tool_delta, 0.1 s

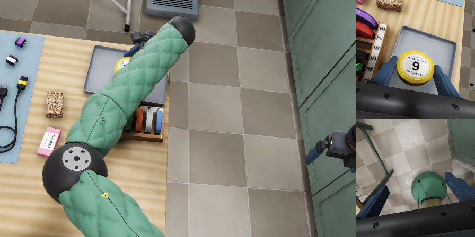R 547 890 410, 0 100 0, 99 0 -12, 110. L 23 1005 731, -59 81 1, 1 0 100, 69. Camera 1100, 15 86 49, 99 -17 0

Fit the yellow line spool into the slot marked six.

R501500500500500500500 L527471486499471500497
